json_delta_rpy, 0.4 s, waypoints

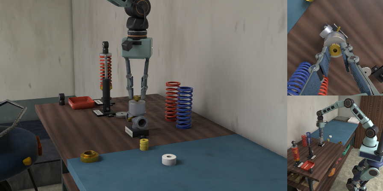R 626 -2 146, 0 1 -100, -87 49 0, 26. Base. Camera 173 -1177 441, 37 90 -24, 93 -37 1

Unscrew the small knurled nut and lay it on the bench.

{"arm": {"position": {"x": -0.3, "y": -1.0, "z": -0.1}, "rotation": {"roll": -0.9, "pitch": -0.2, "yaw": 51.3}, "grip": 0.00}}
